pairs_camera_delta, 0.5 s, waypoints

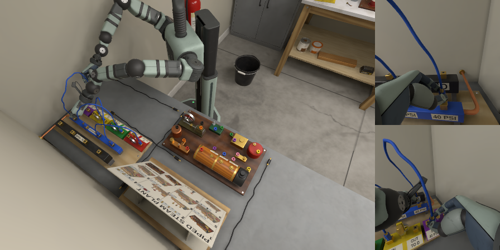R -550 -230 1124, 16 98 13, -98 17 -5, 3, tips 12 29 104, 14 50 105, 6 38 52, -8 37 46. L -633 -56 1094, -66 39 64, 11 -79 60, 1, tips 15 -31 104, 13 -51 106, 5 -38 53, -9 -36 47. Base. Camera 994, -5 -51 -86

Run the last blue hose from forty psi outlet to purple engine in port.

R: position x=+0 y=+0 z=+0 grip=-3 thumb thumb_x=+1 thumb_y=+9 thumb_z=-3 index index_x=+1 index_y=-10 index_z=-3 middle middle_x=+0 middle_y=+0 middle_z=+0 ring ring_x=+0 ring_y=+0 ring_z=+0 | L: position x=+0 y=-1 z=-3 rotation rx=+1.7 ry=-1.3 rz=+0.7 grip=-1 thumb thumb_x=+0 thumb_y=+1 thumb_z=+0 index index_x=+0 index_y=-1 index_z=+1 middle middle_x=+0 middle_y=+0 middle_z=+0 ring ring_x=+0 ring_y=+0 ring_z=+0
